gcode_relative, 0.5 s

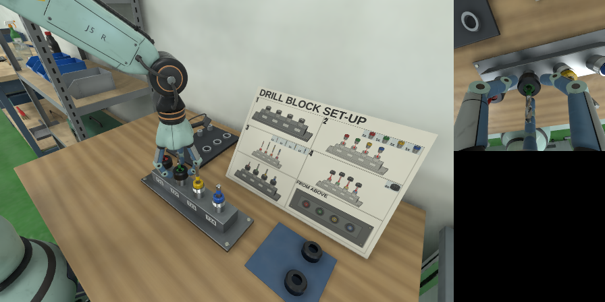R 358 -141 103, 0 0 -100, -69 -73 0, 45, tips 0 -31 146, 27 13 146, -26 17 146. Base. Camera 107 -513 481, 62 51 -59, 65 -76 1

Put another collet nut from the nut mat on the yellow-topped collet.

G91 G1 X1.1 Y-4.6 Z76.4 A0.4 B0.1 C2.0 S48.1
M100 (thumb) 0.0 -1.6 0.0
M100 (index) 0.3 1.4 0.2
M100 (middle) -1.1 -0.8 0.1
